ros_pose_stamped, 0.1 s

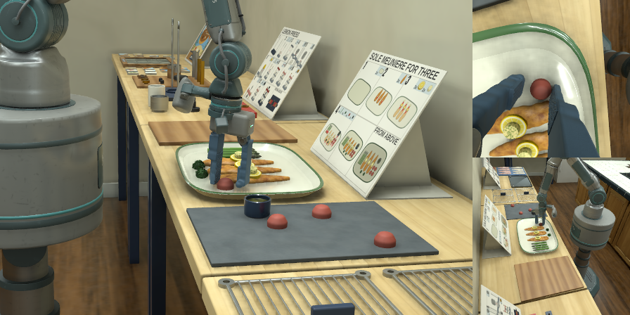R 396 -160 25, -7 6 -100, -79 61 9, 45. Base. Camera 9 -1530 430, 29 93 -25, 96 -29 3
pose: {position: {x: 0.3961, y: -0.1602, z: 0.0253}, orientation: {x: 0.442, y: -0.896, z: -0.041, w: 0.017}}
gripper: {position: 0.0445}
base: {forward: 0.0000, left: 0.0000, turn_left: 0.000}

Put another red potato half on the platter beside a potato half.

pose: {position: {x: 0.4008, y: -0.1694, z: 0.0522}, orientation: {x: 0.442, y: -0.896, z: -0.040, w: 0.017}}
